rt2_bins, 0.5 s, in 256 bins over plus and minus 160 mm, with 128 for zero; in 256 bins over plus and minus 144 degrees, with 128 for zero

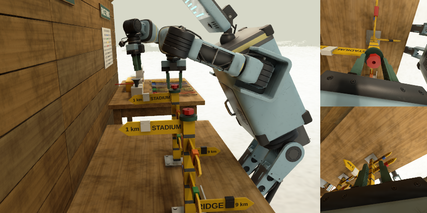R 533 -145 458, -8 5 -100, -38 -92 -2, 28. L 360 1 383, -1 0 -100, -99 14 1, 44. Base. Camera 461 1353 610, -2 -97 -23, -100 3 -4

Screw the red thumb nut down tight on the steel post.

0 128 128 128 128 128 128 190 128 128 128 128 128 182 154 128 128 128
